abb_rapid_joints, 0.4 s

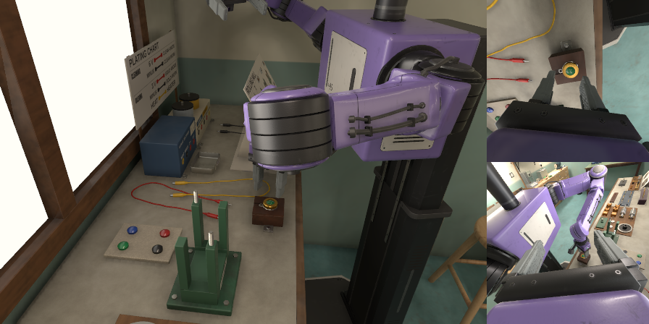R joints 129 77 75 117 144 94 -93, 333 -153 1268, -36 87 -35, 93 36 -6, 94. L joints 96 30 69 133 55 87 -47, 290 48 894, 1 -1 -100, -81 59 -1, 48. Torso joints 774. Base. Camera 431 726 1377, -10 -85 -51, -99 11 1
T_ROB_R: MoveAbsJ [128.6,76.9,74.6,116.8,144.4,94.1,-93.0], vmax, fine, tool0;
T_ROB_R: g_MoveTo 94.0;
T_ROB_L: MoveAbsJ [95.6,29.7,68.5,132.9,54.8,86.5,-47.3], vmax, fine, tool0;
T_ROB_L: g_MoveTo 48.0;
Set_torso [773.9];
Set_base [0.0,0.0,0.0];

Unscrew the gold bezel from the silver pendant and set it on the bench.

T_ROB_R: MoveAbsJ [128.5,76.9,74.5,116.8,144.4,94.1,-93.1], vmax, fine, tool0;
T_ROB_L: MoveAbsJ [95.0,29.1,67.6,132.5,54.4,85.8,-48.2], vmax, fine, tool0;
Set_base [0.1,0.0,0.0];
